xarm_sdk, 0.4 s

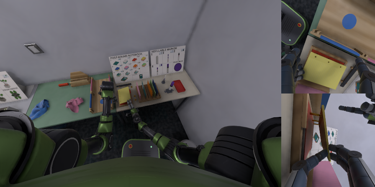R 516 123 829, 88 45 19, -27 14 95, 0, tips 0 -7 143, 12 8 146, -12 7 146. L 532 279 901, 0 0 -100, 82 57 0, 126, tips 0 75 145, 12 -74 147, -12 -74 147. Base. Head 2 58. Camera 101 3 1648, 52 1 -85, 3 -100 0
right.set_servo_cartesian([516.4, 123.5, 828.7, 78.9, 14.1, 114.3])
right.set_gripper_position(0)
right.move_thumb(0.0, -7.4, 143.3)
right.move_index(11.5, 7.6, 145.8)
right.move_middle(-11.5, 7.2, 145.8)
left.set_servo_cartesian([531.9, 279.2, 900.8, 179.9, 0.1, 125.0])
left.set_gripper_position(850)
left.move_thumb(0.0, 75.2, 145.4)
left.move_index(11.5, -74.1, 146.5)
left.move_middle(-11.5, -74.1, 146.5)
base.move(0.0, 0.0, 0.0)
head.move(1.5, 58.3)

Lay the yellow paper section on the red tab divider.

right.set_servo_cartesian([518.4, 123.0, 824.4, 82.0, 13.4, 115.0])
right.move_thumb(0.0, 17.6, 128.3)
right.move_index(11.5, -16.4, 131.9)
right.move_middle(-11.5, -17.7, 130.8)
base.move(-0.1, 0.1, 0.0)
